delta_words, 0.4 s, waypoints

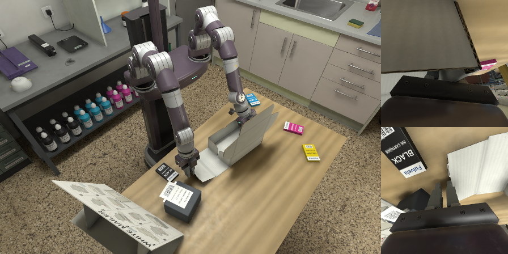R -16 951 586, 8 99 -13, 78 2 63, 15. L 313 963 823, 47 84 -28, 76 -21 62, 25. Base. Camera 993, -1 74 67, 100 1 0

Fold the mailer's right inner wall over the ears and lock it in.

R right 19 up 22 away 15 tipaway 9 tipright 11 open 1 L right 2 down 11 near 1 tipright 1 close 3 B500500500
